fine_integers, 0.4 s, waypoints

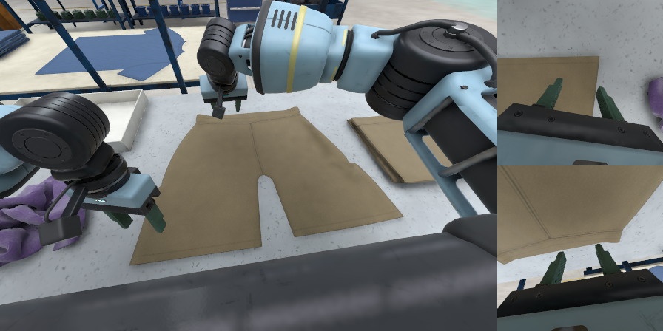R 650 -5 95, 43 1 -90, -1 100 1, 56. L 331 186 74, -24 2 -97, 25 97 -5, 64. Base. Head -8 55. Camera 207 -10 411, 57 -8 -82, -14 -99 0
65003,-510,9503,-171,26950,126,5611,33127,18590,7376,-3798,-28775,236,6404,0,0,0,-1419,9600

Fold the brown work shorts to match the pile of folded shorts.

68143,7326,6109,-157,26648,186,6011,30525,18661,5159,-415,-28229,2,6004,-3,-2,0,-1427,9599
